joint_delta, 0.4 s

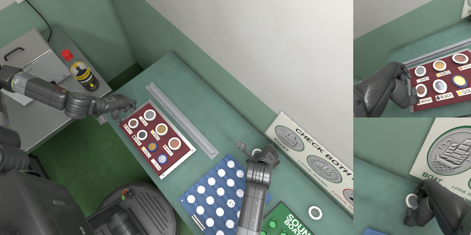R joints 64 31 -69 65 49 -47 48, 659 -183 -8, 2 25 -97, 100 -10 0, 24, tips 16 19 106, 16 73 108, 6 43 73, -10 40 65, -21 39 59. L joints 97 80 -116 139 36 -56 92, 372 252 83, 4 -24 -97, -99 -17 0, 14, tips 17 -26 106, 17 -68 108, 6 -44 74, -10 -40 66, -22 -39 60. Torso joints 279. Base. Camera 337 -203 911, 19 35 -92, 76 -64 -9

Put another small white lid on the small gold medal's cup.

R516527508590509447507496t500501500i500498499m500500496r500500496l500500497 L500500500500500500500501t500500500i500500500m500500500r500500499l500500500
